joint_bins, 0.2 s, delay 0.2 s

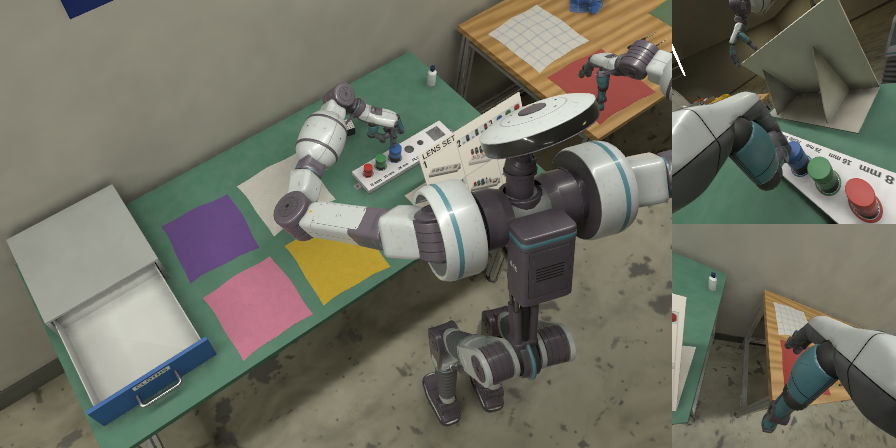R joints 70 107 -50 131 71 -53 47, 518 -502 282, 0 0 -100, 99 -15 0, 119, tips 21 -14 152, 30 130 154, 6 130 155. L joints 73 41 -52 88 112 -83 -70, 652 114 102, -16 -25 -95, 28 92 -29, 0, tips 30 -54 100, 26 -60 154, 8 -55 93. Torso joints 474. Base. Camera -620 606 1742, 52 -11 -85, -28 -96 -5

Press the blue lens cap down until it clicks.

128 128 128 128 128 128 128 255 128 128 128 128 128 128 128 128 128 128 128 128 128 128 128 128 0 128 128 128 128 128 128 128 128 128 128 128 128 128
